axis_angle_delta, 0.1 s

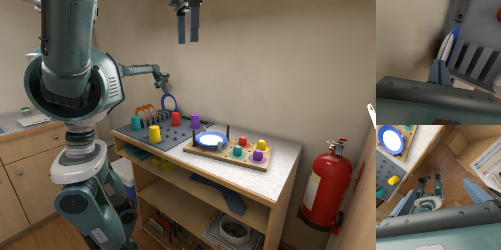R 361 -209 1374, 0 0 -100, 0 -100 0, 110. L 453 708 1034, 40 8 -91, -72 -59 -37, 3. Base. Camera 200 -749 1341, 26 89 -37, 96 -29 -2

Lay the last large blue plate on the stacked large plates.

right position: 0.0 -0.1 0.0
left position: 0.0 -0.1 2.7; rotation: -0.73 -0.61 -0.32 0.1; gripper: 0.0
